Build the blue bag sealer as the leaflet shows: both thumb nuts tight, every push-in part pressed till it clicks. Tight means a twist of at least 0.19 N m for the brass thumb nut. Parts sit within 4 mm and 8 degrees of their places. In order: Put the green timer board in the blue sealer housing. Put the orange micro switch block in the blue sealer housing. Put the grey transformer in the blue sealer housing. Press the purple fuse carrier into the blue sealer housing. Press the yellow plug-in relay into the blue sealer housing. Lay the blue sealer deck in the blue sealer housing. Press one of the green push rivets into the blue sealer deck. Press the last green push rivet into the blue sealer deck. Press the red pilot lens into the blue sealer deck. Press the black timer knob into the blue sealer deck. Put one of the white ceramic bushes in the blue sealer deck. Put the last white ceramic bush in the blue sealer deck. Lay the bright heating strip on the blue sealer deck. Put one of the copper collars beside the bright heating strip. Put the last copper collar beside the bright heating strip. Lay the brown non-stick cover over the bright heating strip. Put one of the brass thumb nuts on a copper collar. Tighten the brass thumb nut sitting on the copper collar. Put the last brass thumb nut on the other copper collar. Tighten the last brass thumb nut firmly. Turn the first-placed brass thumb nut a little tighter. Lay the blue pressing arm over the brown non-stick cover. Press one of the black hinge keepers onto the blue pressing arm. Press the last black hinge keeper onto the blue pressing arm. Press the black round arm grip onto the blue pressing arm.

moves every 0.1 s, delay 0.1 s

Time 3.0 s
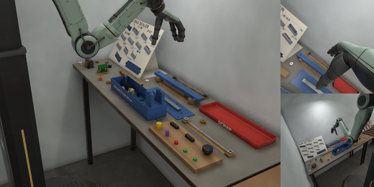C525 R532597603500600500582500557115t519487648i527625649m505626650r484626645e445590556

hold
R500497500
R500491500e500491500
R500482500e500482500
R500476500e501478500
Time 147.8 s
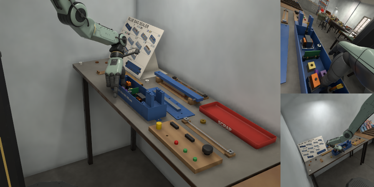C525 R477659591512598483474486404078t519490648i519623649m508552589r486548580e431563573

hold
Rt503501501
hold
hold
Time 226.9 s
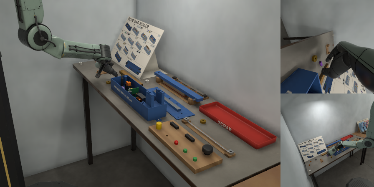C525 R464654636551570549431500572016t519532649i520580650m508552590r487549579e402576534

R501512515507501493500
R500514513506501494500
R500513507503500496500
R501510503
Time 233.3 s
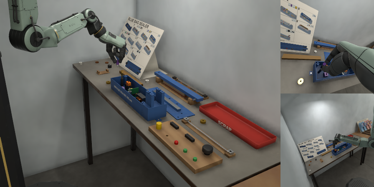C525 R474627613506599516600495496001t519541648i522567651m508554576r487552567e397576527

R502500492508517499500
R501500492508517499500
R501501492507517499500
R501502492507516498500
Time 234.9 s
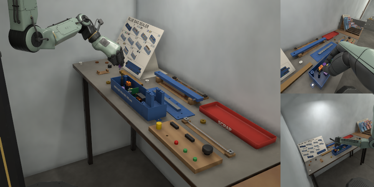C525 R476629605532589533575498433001t519541648i522567651m508554576r487552567e397576526

R500507494505517495500
R500508494505517495500
R501512493504517495500
R501525495504515495500
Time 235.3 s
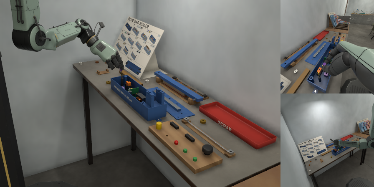C525 R477632602547583530555499416001t519541648i522567651m508554576r487552567e399576529

R500537496503512495500
R500535497501508497500
R500526498
R499514499500501501500
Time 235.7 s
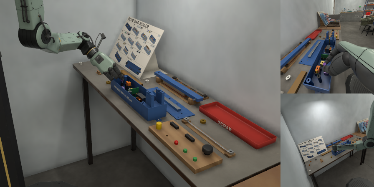C525 R478646600557579524541499409001t519541648i522567651m508554576r487552567e402576536

hold
hold
hold
hold
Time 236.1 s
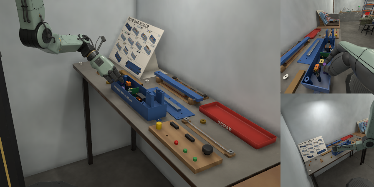C525 R477648600556579524540499409001t519541648i522567651m508554576r487552567e402576537

R500502500501500500500
R500504499502500500500
R499505498502500500500
R499504497502500500500
R499504498
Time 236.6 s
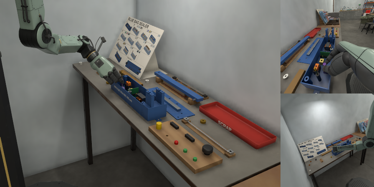C525 R477649600556579526540501409001t519541648i522567651m508554576r487552567e402576537

R500503500
R500503501
R500503500t502510497i502489496
R500503500
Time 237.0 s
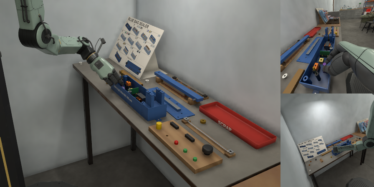C525 R477651599556578527540502409000t519541648i522567650m508554576r487552567e402576537

R500503500t500504499i501496498
Rt500505499i501495498
R500500500t499497502i499503502m500499514r500497513
Rt499500502i499501502
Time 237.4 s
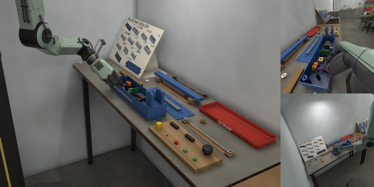C525 R477652599556578527540502409000t520546647i523561648m508554576r487552567e402576537

Rt500501501
Rt500504500i500498500r500500503
Rt500502499i500497499
Rt500506498i501493498m500500499r500500499
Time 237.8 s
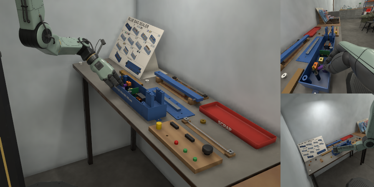C525 R477652599556578527540502409000t520546649i522563651m508553589r487548580e402576537

Rt500504498i501494498m500499496r500500496
Rt501504499i501496499
Rm500500496r500500496
Rt500506499m500500497r500501497
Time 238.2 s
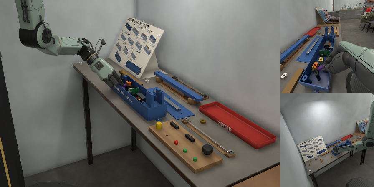C525 R477652599556578527540502409000t519546648i523560650m508552586r487549577e402576537

Rt500505499m500501497
R500499500m500500498
R499496499r500500499
R498494499
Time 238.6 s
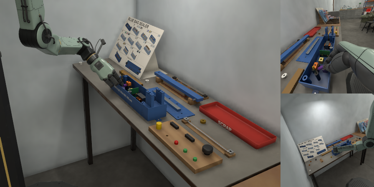C525 R477652599556578527540502409000t519547649i523562650m508553583r487550574e402576537

R498494499i500497499
R498494499t500502499i500499500
R498494499t500496500i499506501m500500503r500500503
R498492499t500489500i498517502m500500506r500499506
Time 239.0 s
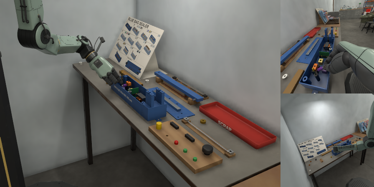C525 R476649599556578527540502409000t519547649i523562650m508553582r487549573e401576535

R498489498t500488500i498518501m500500507r500499506
R499489499498497502500i499511499
R501492501495494505500
R504496502493491507500
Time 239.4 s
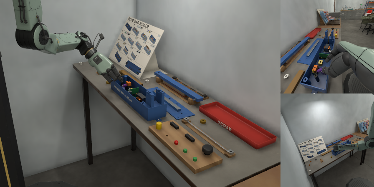C525 R475645598553580526543501410011t519535649i521578651m508552590r487548579e400576533

R506498503491490509500
R507500504491489509500
R507499505491489509500
R506500504491489510500
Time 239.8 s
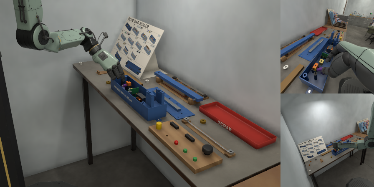C525 R477644600538590522557496418012t519534648i521578650m508553590r487548579e401576533

R506499504491489509500
R506499504491489509500
R506500504491489509500
R506500505491489509500
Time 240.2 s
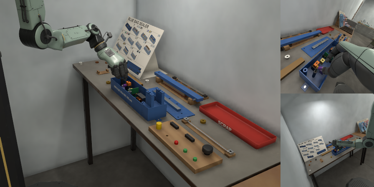C525 R479644601521597514571495430012t519534648i521578650m508553590r487548579e402576537

R506500505491489510500t500501500
R506501504492490509500
R505502503493491507500
R503505502495494505500
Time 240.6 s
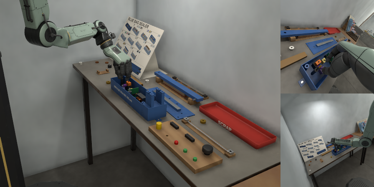C525 R481645603506600503582497443011t519535648i521578650m508553590r487548579e406575542

R502507501
R500507500
R499504500500500500500
R500501500
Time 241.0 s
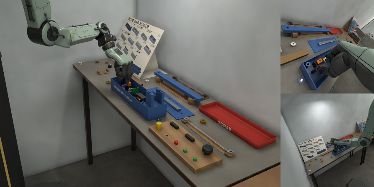C525 R482648603502600500584498446011t519535648i521578650m508553590r487548579e408575544

hold
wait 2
R500504500500501499500
R500507500499503499500
R500508500499503499500
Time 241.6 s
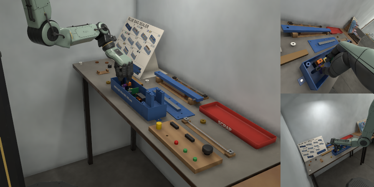C525 R482649603503600500584498446011t519535648i521578650m508553590r487548579e408575545

R500508500500503499500
R500506499
R500504499
R500504499
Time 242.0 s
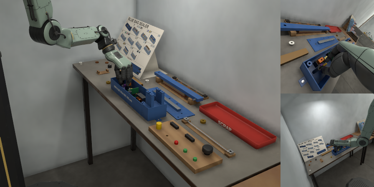C525 R482652603504600499582496442011t519535648i521578650m508553590r487548579e409575546

R500504500
R500504500
R500504500
R500504500
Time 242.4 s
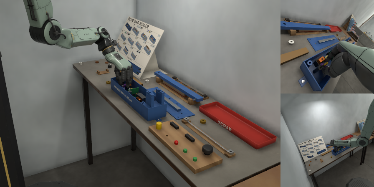C525 R482654603504600499582496442011t519535648i521578650m508553590r487548579e409575547

R500504500
hold
hold
hold
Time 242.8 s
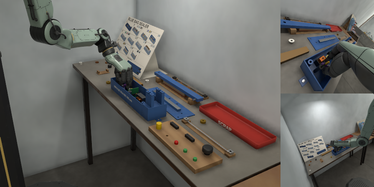C525 R482655603504600499582496442011t519535648i521578650m508553590r487548579e409574547

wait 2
Rt500503500i500497500
Rt500504500i500496500
Rt500504500i500495500
Rt500504500i500495500
Rt500504500i501495500
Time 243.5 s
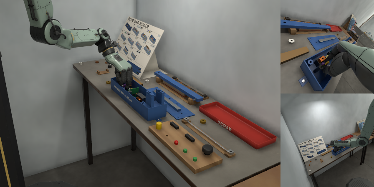C525 R482655603504600499582496442006t520539649i521574650m508553590r487548579e409574547

Rt500501500i501494500
Rt500498500i501494500
Rt500503499i500497499m500500499
Rt501508498i501494498m500500497r500500498
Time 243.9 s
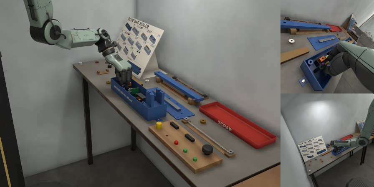C525 R482655603504600499582496442003t519539649i522569651m508553590r487548579e409574547

Rt501512497i501493497m500499496r500500496
Rt501510497m500500496
Rt500510497i501492497m500500496r500500496
Rm500500496r500500497
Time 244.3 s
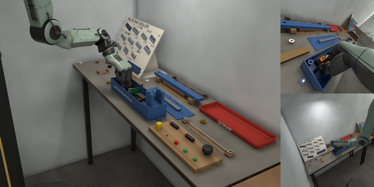C525 R482655603504600499582496442000t520541648i521570650m508552586r487548576e409574547

Rt501509498m500500496r500500497
Rm500500496r500501497
hold
Rm500500496r500501497
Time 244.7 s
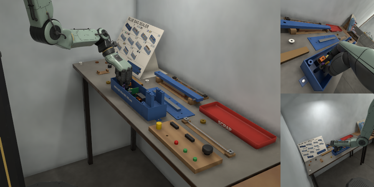C525 R482655603504600499582496442001t519541649i521569650m508553581r487549572e409574547

hold
Rm500501497r500501497
hold
R499500500
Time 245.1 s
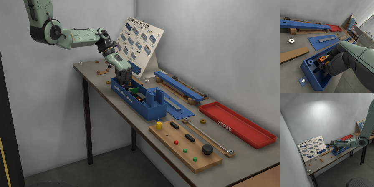C525 R482655603504600499582496442001t520541649i521569650m508553577r487550569e409574547

Rm500501499r500502499
R500500500
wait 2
R500499500
R499497499
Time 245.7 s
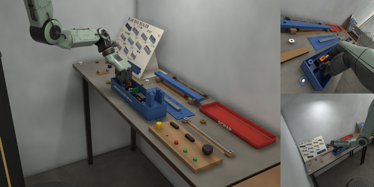C525 R482655603504600499582496442002t520541649i521570650m508554576r487552567e409575547

R499497499
R499497499
R499496499
R499495499
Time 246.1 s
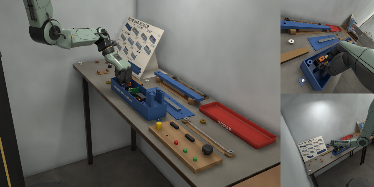C525 R481654602504600499582496442002t520541649i521570650m508554576r487552567e409575546

R500495500
R500495500
hold
hold
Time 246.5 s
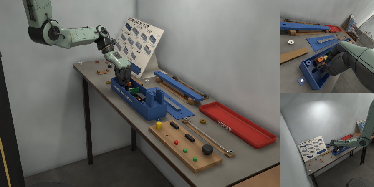C525 R481652602504600499582496442002t520541649i521570650m508554576r487552567e408575546

hold
hold
hold
R500495500
R500490500
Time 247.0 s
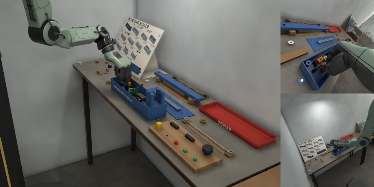C525 R481651602504600499582496442002t520541649i521570650m508554576r487552567e408575546

R500490500
R500491500
R500494500
R500497500
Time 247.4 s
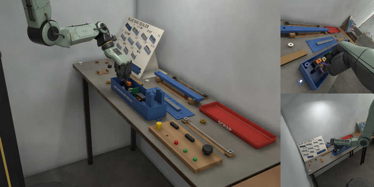C525 R481647602504600499582496442002t520541649i521570650m508554576r487552567e408575545

hold
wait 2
R500499500
R500491500
R500476500
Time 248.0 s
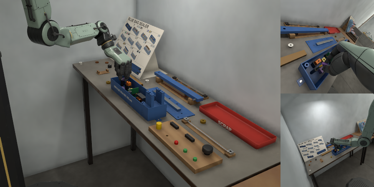C525 R481646602504600499582496442002t520541649i521570650m508554576r487552567e408575545

R500467500500499500500
R499469501500497500500
R497478504500493500500
R495490509501488500500
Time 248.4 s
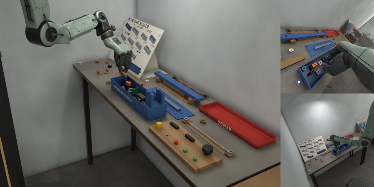C525 R481633603504600500584496445002t520541649i521570650m508554576r487552567e406575543

R493497511502484500500
R493500511503482500500
R493500512503482499500
R493500511503483499500
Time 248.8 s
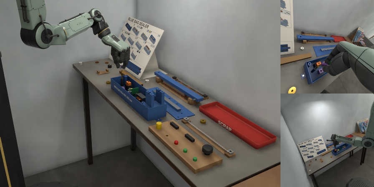C525 R478632608504600503594498467002t520541649i521570650m508554576r487552567e403576538

R493500511503483500500
R493501511503482500500
R493501512504482500500
R493502511504482500500
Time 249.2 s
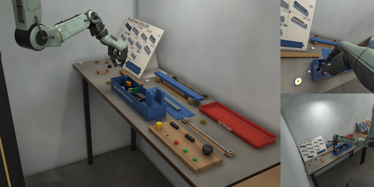C525 R475632613503600508600498494002t520541649i521570650m508554576r487552567e400576532

R494503511503483500500
R494504511503483501500
R494505512503482502500
R494505512503482502500
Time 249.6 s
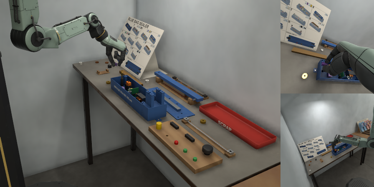C525 R472633618499599512598499521002t520541649i521569650m508554576r487552567e398576528

R493506511502483502500
R493507511502483502500
R494507512503482502500
R495507512503482502500
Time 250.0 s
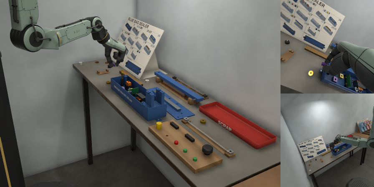C525 R468636624492599514588501547002t520541649i521569650m508554576r487552567e397576528

R495508512502483502500
R494508512502483503500
R494508512502483503500
R494508513502482503500
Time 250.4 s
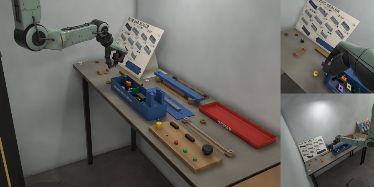C525 R465640629485598513573502569002t520541649i521569650m508554576r487552567e399576532

R494508512502482503500
R494508512502483502500
R494508512502483502500
R494508513502482503500
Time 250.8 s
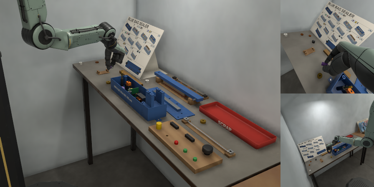C525 R462643635478597511551502586002t520541649i521569650m508554576r487552567e404576537

R494508513501482503500
R494508512501483503500
R494508512502483503500
R494508513502483503500
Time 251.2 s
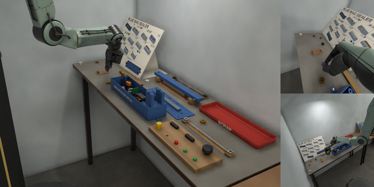C525 R459647640472596506526502597002t520541649i521569650m508554576r487552567e412574545

R494507513502483503500
R494508512502482502500t502510497i501492498
R495511511501485502500
R496516508501490502500
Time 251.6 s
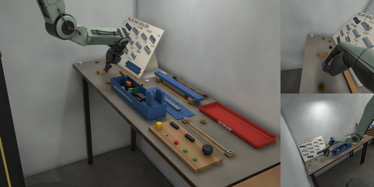C525 R456651646468595500499499600001t520542648i521570650m508554576r487552567e422571555

R497518504501494501500
R499516501
R500511500
R500508499
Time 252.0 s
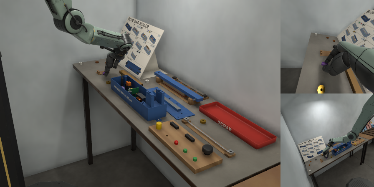C525 R455658647466594498491499600001t520542648i521570651m508554576r487552567e429567563

R501506500
R501505500
R500505500
R500506500
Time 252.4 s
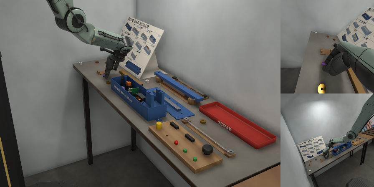C525 R455661647467594499492499600001t520542648i521570651m508554576r487552567e430566564

R500504500
hold
hold
hold
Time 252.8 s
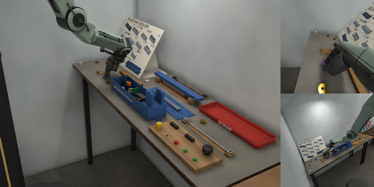C525 R455662647467594499492499600001t521542648i521570651m508554576r487552567e431566565

Rt500508498i501490497
hold
hold
Rt500504499i501495499
Rt500500499i500501500
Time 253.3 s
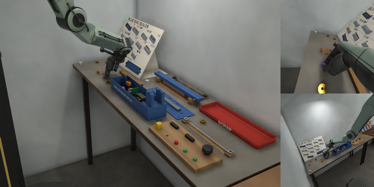C525 R455662647467594499492499600001t520542648i521570651m508554576r487552567e431566565

Rt500499500
hold
Rt500499500i500501500
Rt500498500i500501500
